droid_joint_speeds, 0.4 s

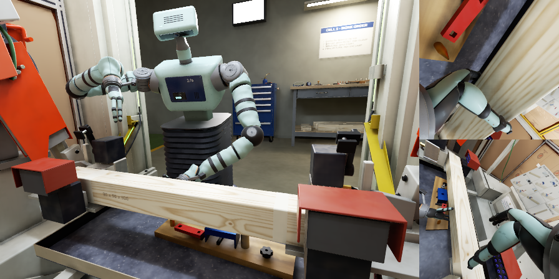R joints 82 67 -44 129 92 -90 71, 528 -112 797, -1 0 -100, 82 58 -1, 81, tips 13 -10 103, 18 89 104, 3 90 105. L joints 49 30 -74 81 -53 -64 -43, 581 51 550, 80 -28 53, -51 17 85, 81, tips 12 16 101, 18 -93 102, 3 -94 103. Torso joints 63. Base. Camera 1166 414 870, -93 -29 -21, -28 96 -4

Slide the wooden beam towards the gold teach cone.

[0.00, 0.00, 0.00, 0.00, 0.00, 0.00, 0.00, 0.00, 0.000, 0.000, 0.000, 0.000, 0.000, 0.000, 0.000, 0.000, 0.000, 0.06, -0.48, 0.02, -0.34, 0.03, -0.04, -0.15, 0.00, 0.000, 0.000, 0.000, 0.000, 0.000, 0.000, 0.000, 0.000, 0.000, 0.000, 0.000, 0.000, 0.000]
